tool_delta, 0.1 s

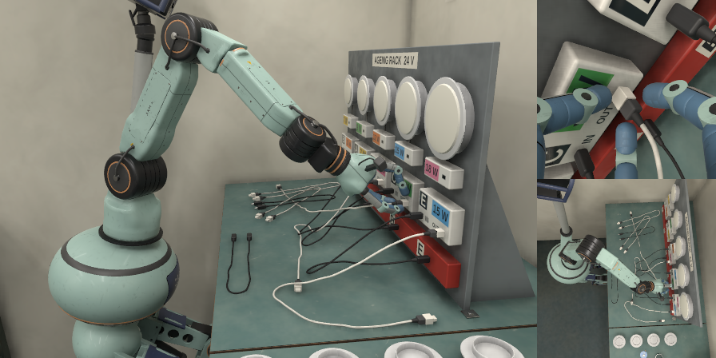R 267 308 840, 81 58 7, -57 82 -6, 29, tips 0 -22 146, 20 11 146, -20 12 147. Base. Camera 1252, -1 29 96, 100 4 0

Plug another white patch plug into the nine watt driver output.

R499504483499502501479t500509496i486492493m515492493 B500500500
